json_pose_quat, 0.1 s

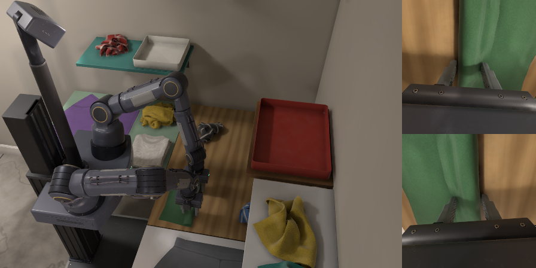R 453 -17 766, 0 1 -100, 100 -5 0, 48. L 459 115 765, -1 -2 -100, -100 6 0, 48. Base. Camera 681 -927 2154, -13 70 -70, 99 16 -2
{"right": {"position": [0.453, -0.017, 0.766], "rotation": [0.005, -0.726, -0.687, -0.006], "gripper": 0.048}, "left": {"position": [0.459, 0.115, 0.765], "rotation": [0.008, 0.685, -0.728, 0.004], "gripper": 0.048}, "base": [0.000, 0.000, 0.000]}

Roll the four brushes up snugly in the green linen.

{"right": {"position": [0.453, -0.016, 0.766], "gripper": 0.045}, "left": {"rotation": [0.007, 0.685, -0.728, 0.005], "gripper": 0.046}}
